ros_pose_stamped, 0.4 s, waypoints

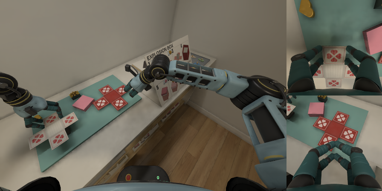R 476 77 922, 22 61 -76, 94 -33 0, 0, tips 19 -2 130, 19 7 131, -19 5 130, -19 -5 130. L 342 432 876, 0 0 -100, 70 -72 0, 56, tips 19 36 131, 19 -36 131, -19 -36 131, -19 36 131. Base. Camera 131 2 1279, 66 0 -75, 0 -100 0
right_pose: {position: {x: 0.4763, y: 0.0774, z: 0.9218}, orientation: {x: -0.767, y: -0.542, z: -0.280, w: 0.198}}
right_gripper: {position: 0.0000}
right_thumb: {thumb_x: 0.0186, thumb_y: -0.0025, thumb_z: 0.1299}
right_index: {index_x: 0.0186, index_y: 0.0067, index_z: 0.1309}
right_middle: {middle_x: -0.0186, middle_y: 0.0047, middle_z: 0.1302}
right_ring: {ring_x: -0.0186, ring_y: -0.0047, ring_z: 0.1302}
left_pose: {position: {x: 0.3415, y: 0.4318, z: 0.8760}, orientation: {x: 0.927, y: 0.376, z: 0.002, w: 0.000}}
left_gripper: {position: 0.0559}
left_thumb: {thumb_x: 0.0186, thumb_y: 0.0356, thumb_z: 0.1308}
left_index: {index_x: 0.0186, index_y: -0.0365, index_z: 0.1307}
left_middle: {middle_x: -0.0186, middle_y: -0.0365, middle_z: 0.1311}
left_ring: {ring_x: -0.0186, ring_y: 0.0356, ring_z: 0.1307}
base: {forward: 0.0000, left: 0.0000, turn_left: 0.000}

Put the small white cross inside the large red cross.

right_pose: {position: {x: 0.4766, y: 0.0776, z: 0.9215}, orientation: {x: -0.767, y: -0.542, z: -0.280, w: 0.198}}
right_thumb: {thumb_x: 0.0186, thumb_y: 0.0222, thumb_z: 0.1128}
right_index: {index_x: 0.0186, index_y: -0.0318, index_z: 0.1003}
right_middle: {middle_x: -0.0186, middle_y: -0.0314, middle_z: 0.1006}
right_ring: {ring_x: -0.0186, ring_y: 0.0314, ring_z: 0.1006}
left_pose: {position: {x: 0.4560, y: 0.3355, z: 0.8880}, orientation: {x: 0.926, y: 0.376, z: 0.016, w: -0.001}}
left_gripper: {position: 0.0412}
left_thumb: {thumb_x: 0.0186, thumb_y: 0.0316, thumb_z: 0.1300}
left_index: {index_x: 0.0186, index_y: -0.0295, index_z: 0.1300}
left_middle: {middle_x: -0.0186, middle_y: -0.0305, middle_z: 0.1300}
left_ring: {ring_x: -0.0186, ring_y: 0.0286, ring_z: 0.1300}
